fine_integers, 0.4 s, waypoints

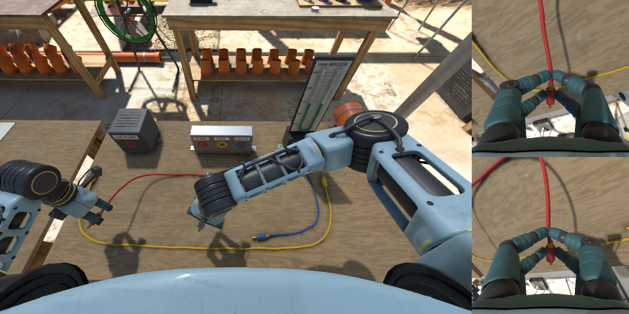R 277 84 96, 12 20 -97, -37 -90 -23, 0, tips 19 -10 127, 19 5 126, -19 12 128, -19 -12 128. L 282 393 102, 2 1 -100, -41 -91 -2, 0, tips 19 9 128, 19 -6 126, -19 -12 129, -19 13 129. Base. Head 0 57. Camera 122 2 644, 54 0 -84, 0 -100 0
27707,8360,9553,-28609,5688,-1145,0,1861,-958,12699,1857,466,12575,-1857,1215,12844,-1857,-1215,12842,28174,39266,10191,-30555,6630,-265,0,1853,935,12760,1857,-600,12649,-1857,-1151,12876,-1857,1286,12891,0,0,0,-3,10010

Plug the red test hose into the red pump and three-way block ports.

29282,8894,15582,-23639,11667,-234,0,1857,1538,11091,1857,-2830,9731,-1857,-2956,9448,-1857,2821,9453,30397,39371,16130,-27261,15006,261,0,1856,-1649,10986,1857,2893,9625,-1857,2929,9485,-1857,-3004,9387,-3,21,1,-9,10010
